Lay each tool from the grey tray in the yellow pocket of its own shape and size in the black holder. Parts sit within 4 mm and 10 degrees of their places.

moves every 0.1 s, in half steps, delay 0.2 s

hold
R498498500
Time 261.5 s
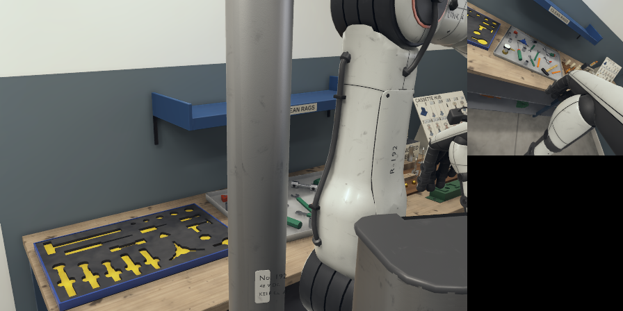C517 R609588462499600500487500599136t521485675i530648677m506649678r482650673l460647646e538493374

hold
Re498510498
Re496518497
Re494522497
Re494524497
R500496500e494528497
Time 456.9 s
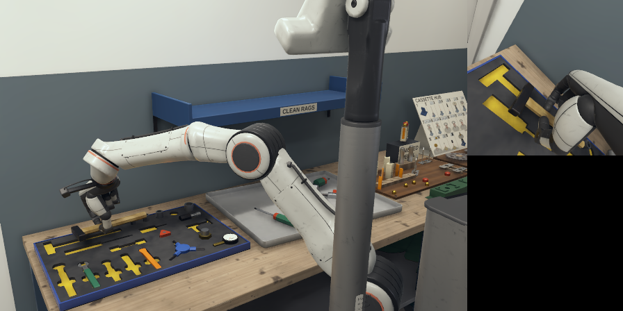C517 R399642538512599511442498582003t525548654i526582656m509563589r486560580l469559572e509561462

R444512482
R469508491501502503500
R490504497
hold
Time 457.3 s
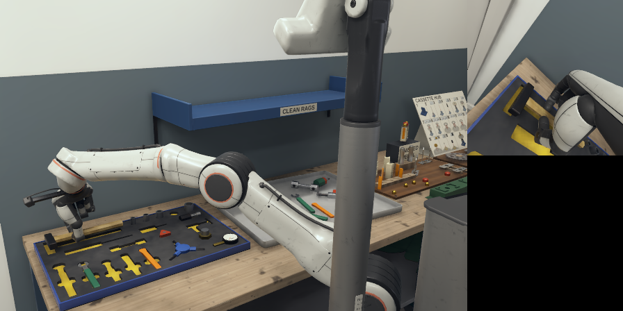C517 R384646533513599510446498584003t525548654i526582656m509563589r486560580l469559572e495576462

R501496498
hold
hold
hold
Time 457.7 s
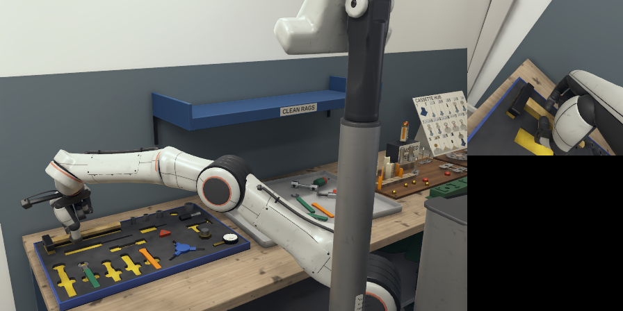C517 R383647532512599510447498585003t525548654i526582656m509563589r486560580l469559572e494578462

hold
R504494500
R506494501
hold
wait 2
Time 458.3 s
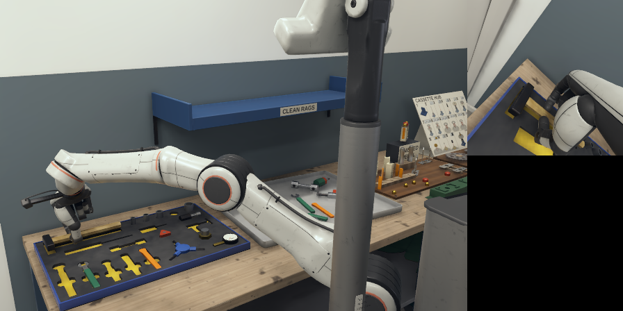C517 R383646533512599510447497585003t525548654i526582656m509563589r486560580l469559572e494578462

R504500500
R504502500
R504504500
R503504499502500501500
hold
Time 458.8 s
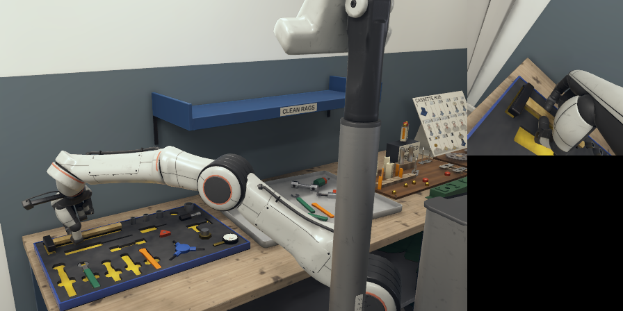C517 R383648533512599510447497585003t525548654i526582656m509563589r486560580l469559572e494578462

R502498496
hold
R503496499
hold
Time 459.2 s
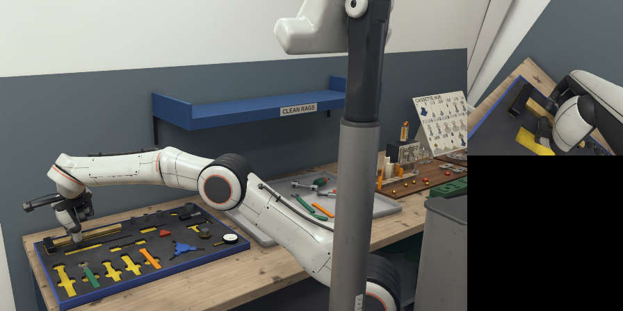C517 R383649533511599511447497585003t525548654i526582656m509563589r486560580l469559572e494577462

hold
R503498499t502510496i502489495
R503498499501502498500t501504499i501496499
R503496499500502500500t500499500i500501500
R503498499498500504500
R503498499499500502500t500498499i500502499
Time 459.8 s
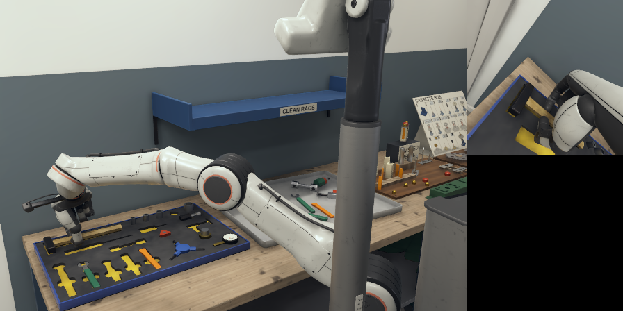C517 R383649533512599511447497585004t525548654i526582657m509563589r486560580l469559572e494578462

R503496499t500498500i500503500
Rt500494500i499507500m500499503r500499502l500499502
R507492499t499490500i498511500m500499508r501496504
R521484502500502500500t499493501m500499508r500498508l501497507
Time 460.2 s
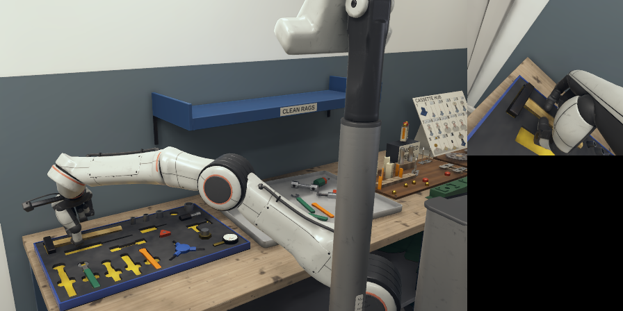C517 R383648533511599511447497585007t525545654i526585656m509563589r486560580l469559572e494577462

R540476505500506500500t499497500i499505500m499500509r500499506l501498505
R569472511499512502500m499500508r500500504
R594476515499518502500r500500503l500500502
R608480517499520502500m500500503r500500503l500500502
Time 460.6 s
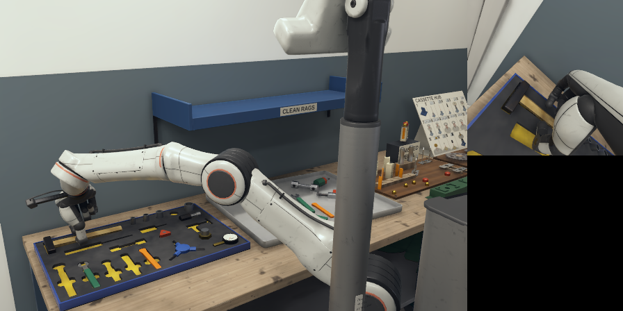C517 R386647533511599511448497586020t524537655i524595656m509562597r486557586l469556578e497573462

R612486515497520501500r500500503l501500502
R615490517497522501500r500500503l501500502
R613492516497522501500m500500501r500500503l501500502
R612494515498520499500l500500503
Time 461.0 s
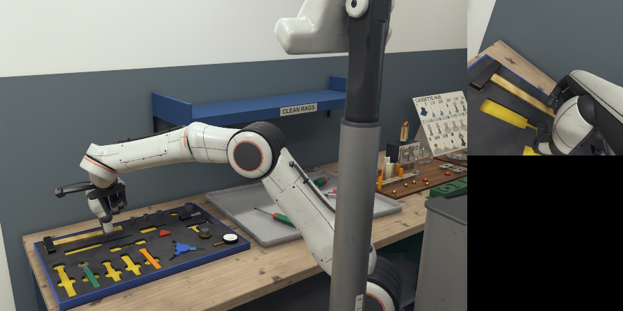C517 R409642537510599508461496592021t524537654i524596656m509562605r486557591l469556581e512558459

R613494516498520499500
R613494516500522500500l500499501
R613494516500522500500
R612494515498520499500
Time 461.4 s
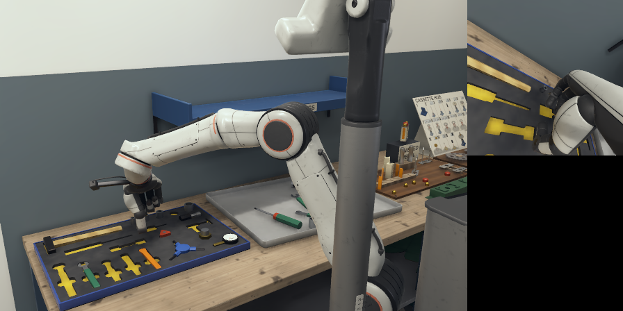C517 R433641540509599506476497597020t524537654i524597656m509562605r486557594l469556584e526548456

R612494518498520499500
R612496518500522500500
R612496515500522500500
R612496515500522500500
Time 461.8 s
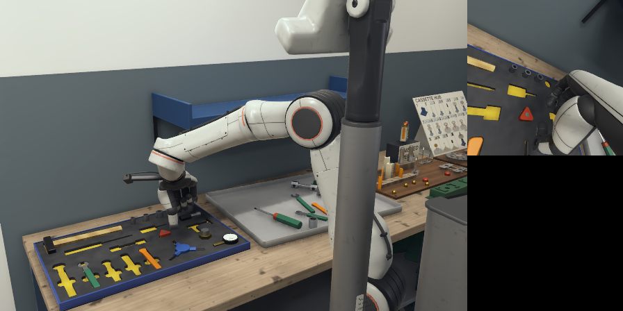C517 R457640544508600504491497600020t524537654i524597656m509562605r486557594l469555584e539542452

R611496517500520500500
R613498516500520500500
R612498515500522500500
R612498515500522500500
